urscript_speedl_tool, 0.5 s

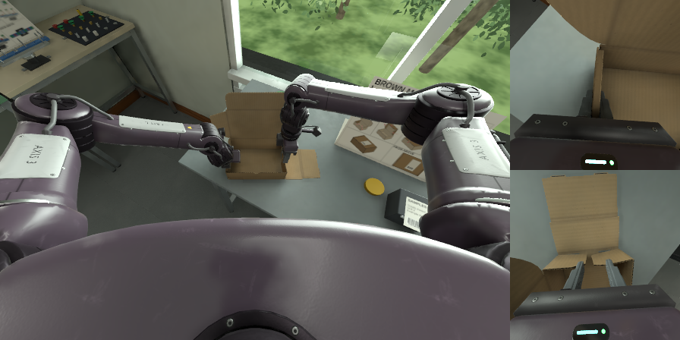R 123 597 370, 0 100 -9, 1 -9 -100, 41. L -113 652 391, 0 88 47, 100 0 0, 10. Base. Head 0 63. Camera 681, 0 89 45, 100 0 0

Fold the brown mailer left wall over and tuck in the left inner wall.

speedl(in_tool([0.000, 0.000, 0.000, 0.00, 0.00, 0.00]), a=5) # right
rq_move(160) # right
speedl(in_tool([-0.001, 0.000, 0.003, 0.00, -0.01, 0.00]), a=5) # left
rq_move(172) # left
set_base([0.000, 0.000, 0.000])
set_head([0.00, 0.00])
